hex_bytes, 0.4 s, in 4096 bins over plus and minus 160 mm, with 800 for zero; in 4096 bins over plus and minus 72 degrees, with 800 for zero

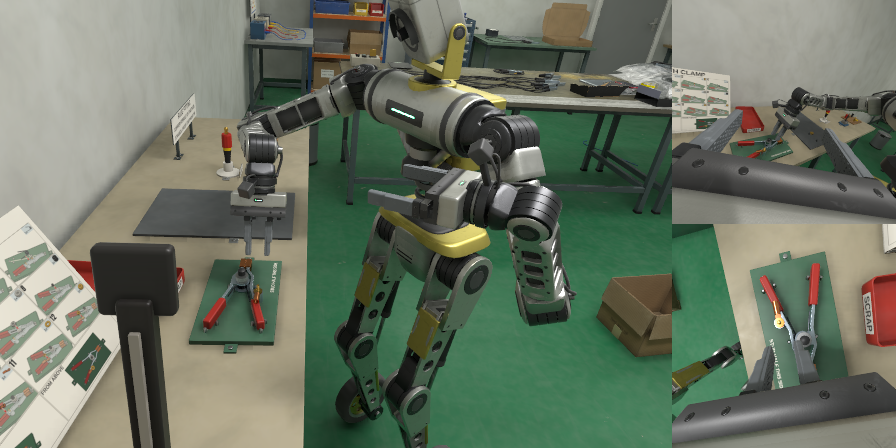R -134 544 863, 0 94 -33, -100 -2 -5, 28. L 108 302 688, -84 7 53, 53 -2 85, 110. Base. Camera 648, 3 48 88, 100 -6 0

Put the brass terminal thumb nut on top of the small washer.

2D18656E479E7697E6BFD800800800800800800000800800800
